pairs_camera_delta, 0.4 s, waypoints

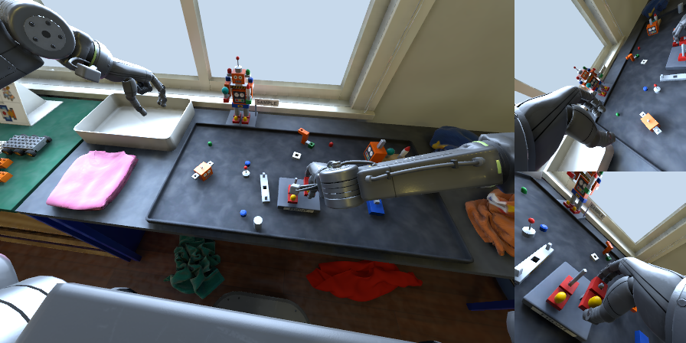R 151 40 552, -1 54 84, 13 -83 54, 52, tips 13 7 105, 20 71 106, 5 71 105, -9 35 47, -18 35 43. L -254 -158 465, 1 61 79, -61 63 -48, 36, tips 13 -15 105, 20 -63 106, 5 -64 105, -8 -34 56, -18 -33 50. Base. Camera 553, 0 -61 -79

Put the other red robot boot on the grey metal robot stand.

R: position x=+0 y=+29 z=+36 rotation rx=+0.1 ry=+0.0 rz=+0.0 grip=-15 thumb thumb_x=+1 thumb_y=+18 thumb_z=-2 index index_x=-1 index_y=-9 index_z=+0 middle middle_x=+0 middle_y=-9 middle_z=-2 ring ring_x=+0 ring_y=+0 ring_z=+0 little little_x=+0 little_y=+0 little_z=+0 | L: position x=+0 y=+0 z=+0 thumb thumb_x=+0 thumb_y=+0 thumb_z=+0 ring ring_x=+0 ring_y=+0 ring_z=+0 little little_x=+0 little_y=+1 little_z=+0 | base forward=+0 left=+0 turn_left=+0.0
